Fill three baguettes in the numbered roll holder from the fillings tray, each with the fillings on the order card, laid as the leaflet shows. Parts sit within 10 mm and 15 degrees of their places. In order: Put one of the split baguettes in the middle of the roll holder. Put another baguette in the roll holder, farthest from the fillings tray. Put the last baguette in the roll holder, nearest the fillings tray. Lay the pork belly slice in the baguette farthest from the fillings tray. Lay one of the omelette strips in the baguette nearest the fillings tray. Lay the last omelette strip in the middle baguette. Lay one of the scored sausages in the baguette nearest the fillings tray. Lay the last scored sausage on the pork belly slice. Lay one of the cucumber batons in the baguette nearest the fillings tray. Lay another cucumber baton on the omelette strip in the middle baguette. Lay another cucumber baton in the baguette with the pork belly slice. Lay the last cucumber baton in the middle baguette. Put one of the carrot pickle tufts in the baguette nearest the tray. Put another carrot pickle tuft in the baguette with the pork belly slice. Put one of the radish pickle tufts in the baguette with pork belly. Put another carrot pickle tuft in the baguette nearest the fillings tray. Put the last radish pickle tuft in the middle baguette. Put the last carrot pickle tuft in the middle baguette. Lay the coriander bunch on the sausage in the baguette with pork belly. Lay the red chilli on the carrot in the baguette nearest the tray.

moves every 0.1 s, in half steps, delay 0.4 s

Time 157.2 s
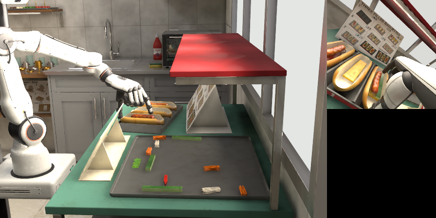C515 R464620664519598494594481473088t521491676i521640678m509562606r486557594l470556585e350531602

Rt500504501
R502498498
R499484496502500502500t500505501
R501472494503500503500
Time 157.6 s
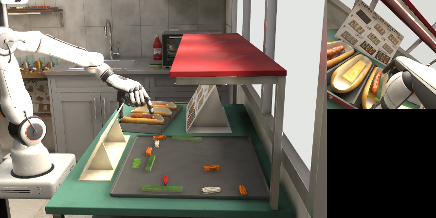C515 R466620664518598494594481473089t521490676i521640678m509562606r486557594l470556585e350531603

R515470482501498506500t500501500
R530474471502498508500t500498500
R547478455502498510500
R561482441503498512500
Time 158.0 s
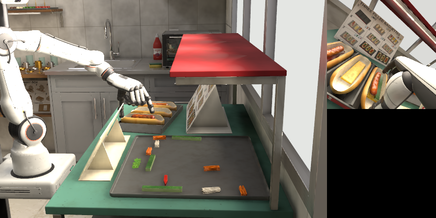C515 R466617663517598495595483473085t521495677i521640678m509562606r486557594l470556585e349531602

R573490431505498511500
R576500426504498509500
R577508423501500506500
R578514425500500502500
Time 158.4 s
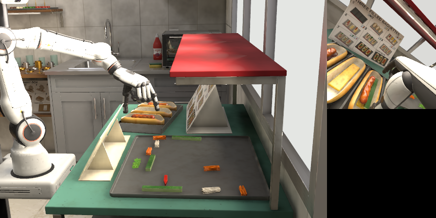C515 R473613656510599497596490475087t521493677i521640678m509562606r486557594l470556585e349531605

R576518428500500500500
R576520426500500500500
R574520428
R573520431500500498500
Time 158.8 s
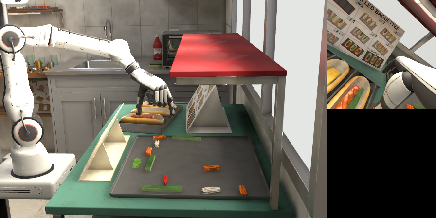C515 R492614639501600500597499476087t521493677i521640678m509562606r486557594l470556585e360529613

R566518436
R552514448
R537510463498500498500
R523506476
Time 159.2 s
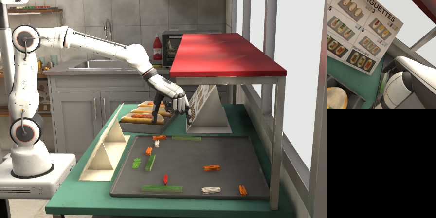C515 R507617625500600501597500477087t521493677i521640678m509562606r486557594l470556585e371530615

R510502490
hold
hold
hold
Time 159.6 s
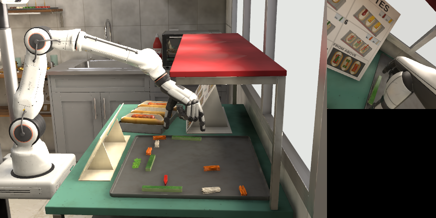C515 R518621614499600500597501477087t521493677i521640678m509562606r486557594l470556585e385532614

hold
hold
R498496500
hold
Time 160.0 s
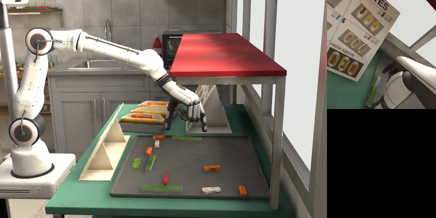C515 R518621614500600500597500477087t521493677i521640678m509562606r486557594l470556585e385532614

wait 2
R498508490
R498518480502496500500
R497528476502494500500
R497532478
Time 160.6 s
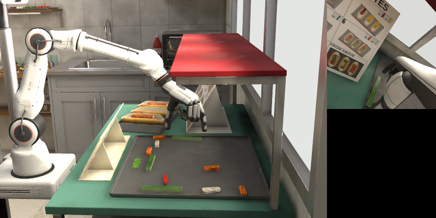C515 R518621614500600500597500477087t521493677i521640678m509562606r486557594l470556585e384532614

R498530490500498500500
R499520504
R499516513
R498514517
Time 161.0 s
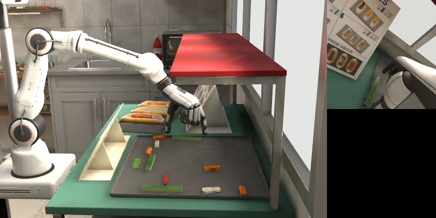C515 R518624611500600501598500479087t521493677i521640678m509562606r486557594l470556585e385532613

R498514517t504502500
R497512515t505504501i500497500
Rt505511501i500491500
Rt506516501i501488500
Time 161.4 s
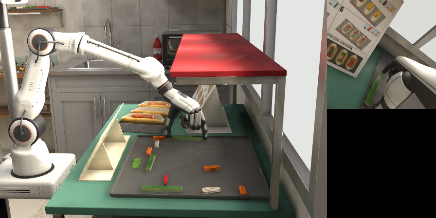C515 R519627611499600501598502480089t518491676i521640678m509562606r486557594l470556585e387533613

R498510502i500495500
Rt505516501i500495500
Rt502504501i500494500m500500499r500500499l501500499
Rt502506502i500490501m500500496r500500496l501500496
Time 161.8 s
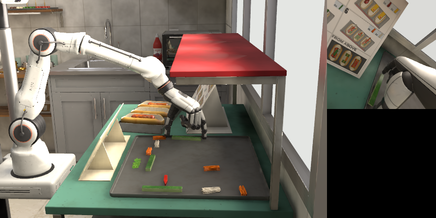C515 R518628613497600501598503481086t516490675i521633678m509562606r486557594l470556585e388533614

Rm500499495
Rt502509501i500491500m500500495r500500496l501500496
Rm500500495r500500496l501501496
Rm500500496r500500496
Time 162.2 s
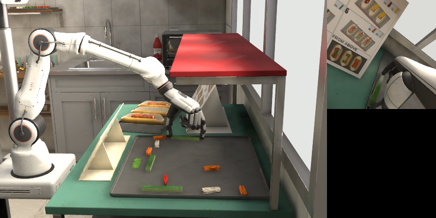C515 R519628614498600501598502481074t519499676i521628678m509562605r486557593l470556584e387533614

Rm500500496r500501496l500501497
hold
Ri501493501m500501497r499501498l500501499
Rt502506501i500498501m500500501r499500501l500500501
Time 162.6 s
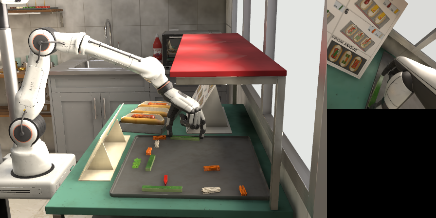C515 R519628614499600501598501480074t519499676i521626678m509562599r486557588l470556579e387533614

Rt502499501i500507501m500500507r500499506l501498504
Rt502494501i500513500m500500509l501496505
Rt502493501i500513500m500500508l501497504
Rt502495500r500500503l500500503
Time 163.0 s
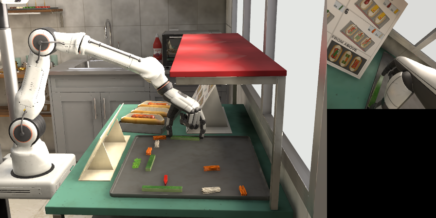C515 R519628614499600501598501480074t519499676i521626678m509562594r486558584l470557576e387533614

Rt501499500m500500502r500500503l500501502
hold
Rt500501500r499500502l500501502
hold
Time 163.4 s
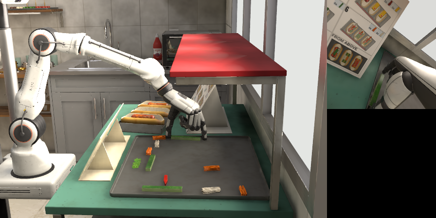C515 R519630614499600501598501480088t521492677i521640678m509562604r486557590l470554582e387533614

hold
R498488498
R498478498
R496470501500504500500
R496468501500506500500
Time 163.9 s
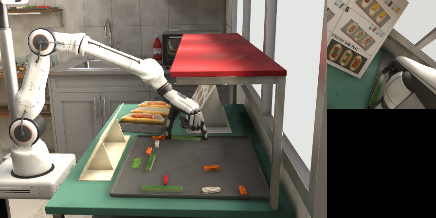C515 R519629614500600501598500480088t521493677i521641678m509562605r486557594l469555585e387533614

R496470501
R496478501500504500500
R498486500
hold
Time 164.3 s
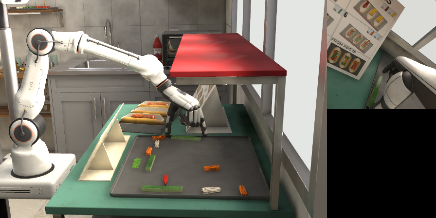C515 R518625614500600501598500478088t521493677i521641678m509562605r486557594l469556585e386533614

hold
hold
hold
R497508488500496500500
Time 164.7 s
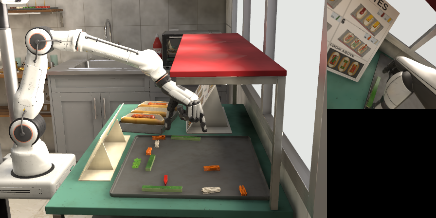C515 R518621614500600501597500476088t521493677i521641678m509562605r486557594l469556585e384532614

R498520480500492498500
R497530476500492498500
R495534479500492498500
R497530486
R497522495
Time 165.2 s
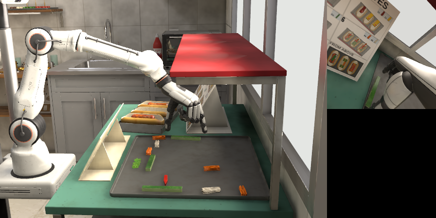C515 R518623612500600500598500479088t521493677i521641678m509562605r486557594l469556585e385532614

R498510498500500500500
hold
Rt500503501i501498501l501500499
Rt500507501i501494501m500500496r500501497l501501497
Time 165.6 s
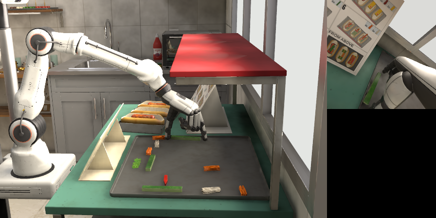C515 R518629609501600500598499483088t521493677i521641678m509562605r486557594l469556585e386533613

R498500500t500508501i500493501r500500496l501501496
R498500511m500500495r500500496l501501496
R500502518m500500495r500500496l501501496
R499504523r500501496
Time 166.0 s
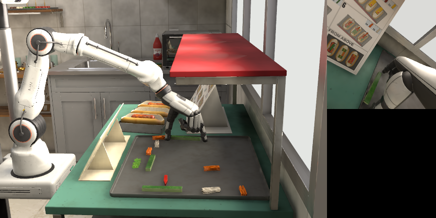C515 R518630609501600500598499483085t521494677i521638679m509562604r486557593l470556584e386533613

R498504521t501500500i500506498m500500496r500501496l500501497
R499504515i501507498m500500496r500501496l500501497
Rt505501501i501505499m500500496r500501496l500501497
Rm500501496r500501497l500501497
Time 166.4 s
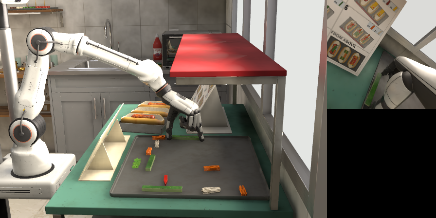C515 R518629612501600500599499483075t518500677i521629681m509562598r486557587l470557579e386533613

Rt504502501i500504499m500501497r500501497
Rm500501497r500502498l500501498
Rm500501498r499502498
Rr499502498
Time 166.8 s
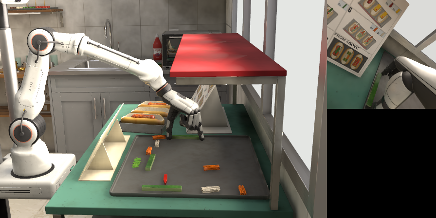C515 R518629613501600500599499483075t517500678i521629681m509562593r486558583l469559575e386533614

hold
R498502500t504501500i500507498m500500501r500501500l501499500
R498500498t504496500i500509498m500499506r500500504l501499502
R497500497t504492499i500513497m500497511r501495508l501498506
Rt504490499i500513497m500500509r500498507l501497510
Rt503492499i500512497m500500509r500499504l500498505
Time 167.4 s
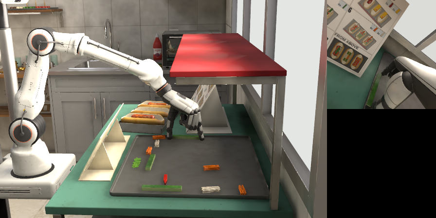C515 R518629613501600500599499483075t517500678i521629681m509564590r485561580l469560573e386533614

Rt502495499i500508498m500500506r500500503l500500502
Ri500503499r500500503l500500503
Ri500499500r500500503l501500502
R496496501500498500500t499501500r500500503l501500502
